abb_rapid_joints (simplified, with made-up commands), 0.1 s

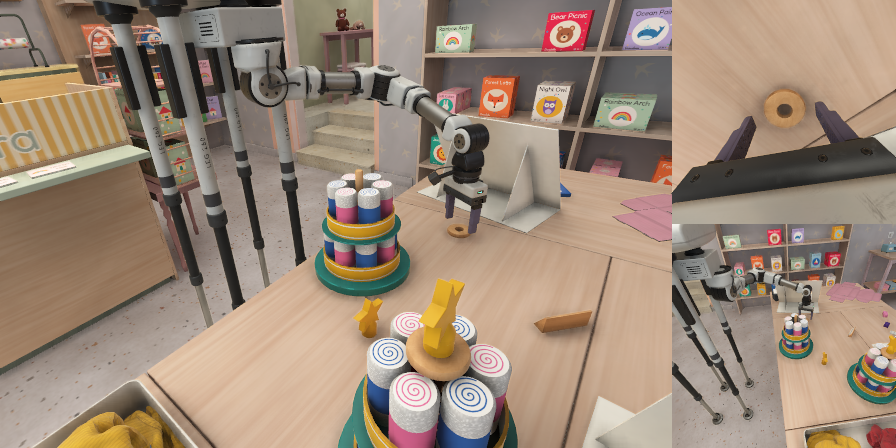R joints -68 86 105 93 95 75 93, 732 196 798, 0 0 -100, -87 49 0, 84. Torso joints 674. Base. Camera 1026 -643 1274, -58 66 -49, 77 63 -6
MoveAbsJ [-68.1,85.5,105.3,93.0,95.2,74.9,92.9], v10, fine, tool0;
g_MoveTo 83.5;
Set_torso [674.5];
Set_base [0.0,0.0,0.0];

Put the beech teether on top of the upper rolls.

MoveAbsJ [-67.7,84.3,106.4,92.1,96.3,73.7,93.0], v100, fine, tool0;
Set_base [-0.1,-0.2,0.0];
